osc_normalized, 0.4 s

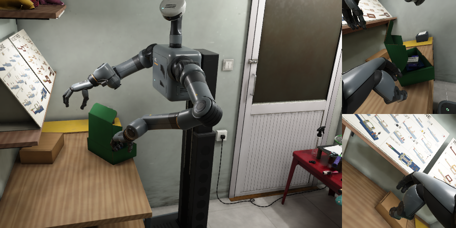R 549 -33 312, 27 -1 -96, 96 -4 27, 54, tips 17 11 124, 27 82 124, 6 82 125, -16 82 121. L 336 102 117, -16 -32 -93, -62 77 -16, 38, tips 17 -19 124, 26 -73 125, 6 -74 124, -15 -74 121. Base. Camera 639 1490 807, -34 -88 -34, -94 35 4

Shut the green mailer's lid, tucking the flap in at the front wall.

[0.098, -0.014, 0.026, 0.003, 0.017, 0.012, -0.13, 0.000, 0.000, 0.000, 0.000, 0.000, 0.000, 0.000, 0.000, 0.000, 0.000, 0.000, 0.000, -0.455, -0.157, -0.008, 0.140, -0.309, -0.126, 0.24, -0.005, 0.010, -0.001, -0.002, -0.011, -0.001, 0.000, -0.005, 0.001, 0.000, 0.000, 0.000, 0.000, 0.000, 0.000]
